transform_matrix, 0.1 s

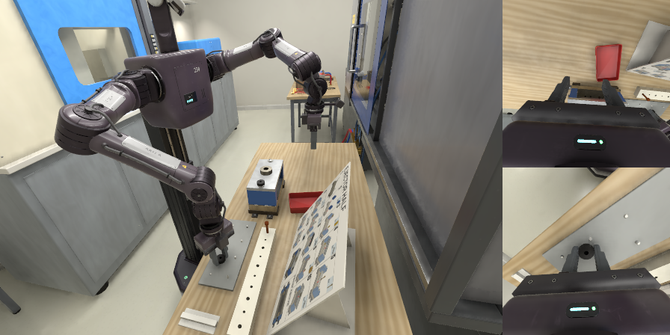R 424 -365 25, 0 0 -100, 28 96 0, 28. L 589 104 238, 0 0 -100, 25 -97 0, 62. Base. Camera 806 -739 624, -45 75 -49, 88 47 -10
right matrix: -0.959 0.282 -0.001 0.424 0.282 0.959 0.004 -0.365 0.002 0.004 -1.000 0.025; gripper: 0.028
left matrix: 0.969 0.246 0.003 0.589 0.246 -0.969 0.001 0.104 0.004 0.000 -1.000 0.238; gripper: 0.062
base: 0.000 0.000 0.000

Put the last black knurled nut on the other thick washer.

right matrix: -0.959 0.283 -0.001 0.424 0.283 0.959 0.004 -0.365 0.002 0.003 -1.000 0.029; gripper: 0.000
